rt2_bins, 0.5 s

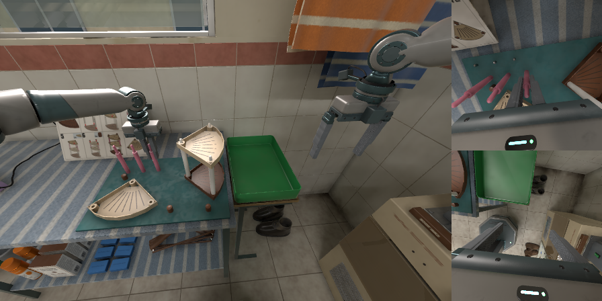R 476 -370 267, 0 0 -100, 0 -100 0, 128. L 700 263 101, 0 0 -100, -1 -100 0, 17. Base. Camera 140 -8 582, 76 -7 -64, -9 -100 0

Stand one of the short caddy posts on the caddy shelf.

0 128 128 128 128 128 128 0 110 106 182 128 128 128 254 128 128 128
